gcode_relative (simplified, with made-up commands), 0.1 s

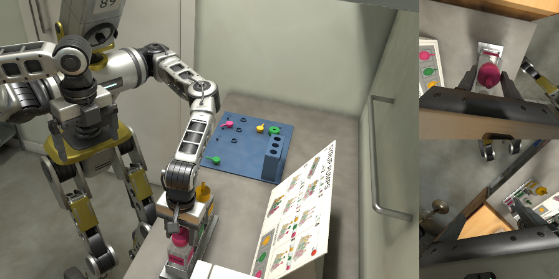R 364 -175 404, 0 0 -100, 0 100 0, 110. L 525 -48 145, 0 0 -100, -89 -46 0, 52. Base. Camera 1006 -431 920, -58 55 -60, 67 74 5

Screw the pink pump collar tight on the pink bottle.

T2 G91 G1 X0.2 Y0.1 Z-0.5 A0.0 B0.0 C11.7 S51.8
